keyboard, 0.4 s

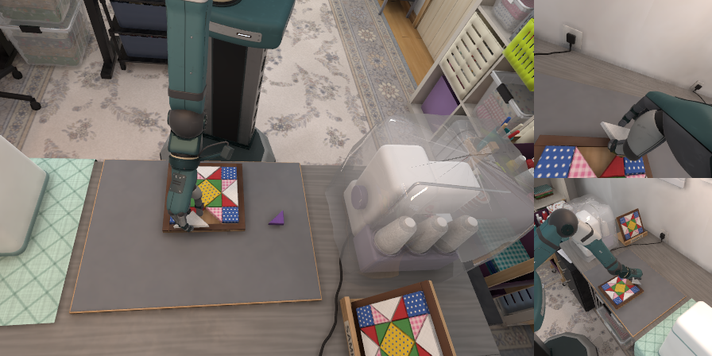R -71 712 334, 25 96 -11, -40 0 -92, 15, tips 15 25 124, 16 67 125, 6 44 68. Base. Camera 782, 12 83 54, 99 -14 0

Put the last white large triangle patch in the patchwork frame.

> d23 f13 s1 q2 x15
